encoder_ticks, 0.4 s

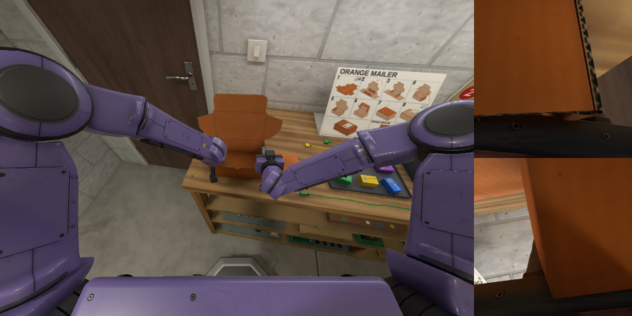R joints 118 26 40 127 -137 -89 157, 543 -115 66, 93 -1 -37, 1 100 0, 2. L joints 135 2 30 110 -90 -43 112, 549 101 27, 57 12 -81, 4 99 17, 40. Torso joints 709. Base. Head 0 52. Camera 122 1 558, 62 0 -79, 0 -100 0
3395,2344,2503,3491,492,1038,3837,2,3585,2072,2391,3305,1026,1553,3320,40,709,0,0,2048,2048,2641

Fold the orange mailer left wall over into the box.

3385,2342,2499,3490,477,1018,3854,0,3608,2067,2395,3315,1031,1543,3334,40,708,0,0,2048,2049,2639
